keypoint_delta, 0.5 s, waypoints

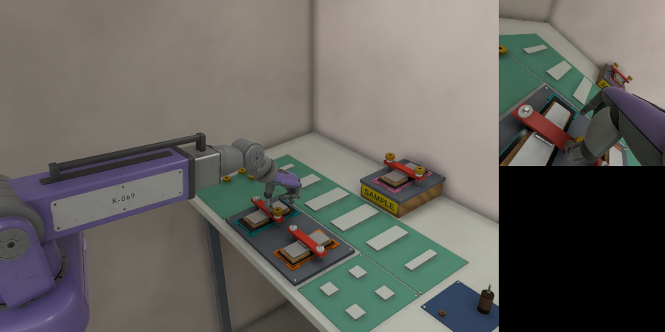R 44 701 1000, 0 100 0, 84 0 55, 32, tips 17 10 122, 15 78 123, 6 36 87, -9 31 78, -18 32 70. Base. Camera 766, -3 50 87, 100 7 0

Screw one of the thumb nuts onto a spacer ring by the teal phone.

R521500500507500505493500496t498509498i500500500m500501500r500500499l500500501 B500500500
